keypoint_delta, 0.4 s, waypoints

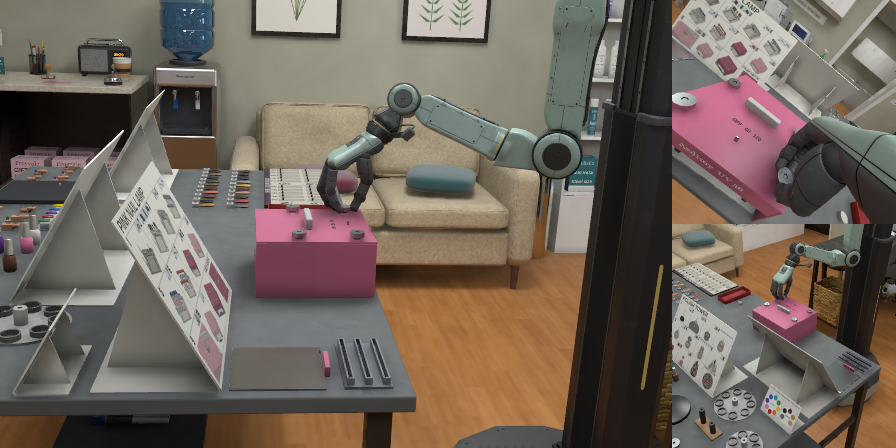R 40 442 1713, 0 100 0, -99 0 -14, 18, tips 14 39 147, 29 73 148, 5 79 149, -16 76 145. Base. Camera 577, 1 27 96, 100 -4 0

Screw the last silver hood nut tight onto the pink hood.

R494504499486500493514500511t515525491i498491497m501494498r500500500 B500500500
